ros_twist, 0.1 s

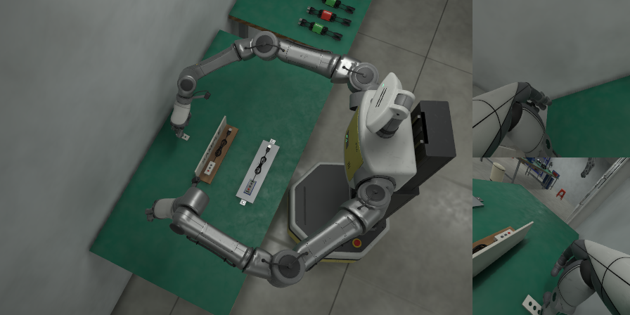R 784 -135 100, 4 3 -100, 33 94 4, 17, tips 16 27 122, 17 74 123, 6 47 80, -11 43 71. L 774 276 298, 0 0 -100, -100 0 0, 104, tips 9 10 133, 25 -112 135, 6 -113 135, -11 -113 131. Camera 505 637 1780, 3 -36 -93, -100 -4 -1

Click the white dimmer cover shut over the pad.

right_twist: {linear: {x: 0.044, y: -0.034, z: -0.135}, angular: {x: 0.00, y: 0.03, z: -0.33}}
right_gripper: {position: 0.018}
right_thumb: {thumb_x: 0.000, thumb_y: 0.000, thumb_z: 0.000}
right_index: {index_x: 0.000, index_y: 0.000, index_z: 0.000}
right_middle: {middle_x: 0.000, middle_y: 0.000, middle_z: 0.000}
right_ring: {ring_x: 0.000, ring_y: 0.000, ring_z: 0.000}
left_twist: {linear: {x: 0.000, y: 0.000, z: 0.000}, angular: {x: 0.00, y: 0.00, z: 0.00}}
left_gripper: {position: 0.104}
left_thumb: {thumb_x: 0.000, thumb_y: 0.000, thumb_z: 0.000}
left_index: {index_x: 0.000, index_y: 0.000, index_z: 0.000}
left_middle: {middle_x: 0.000, middle_y: 0.000, middle_z: 0.000}
left_ring: {ring_x: 0.000, ring_y: 0.000, ring_z: 0.000}
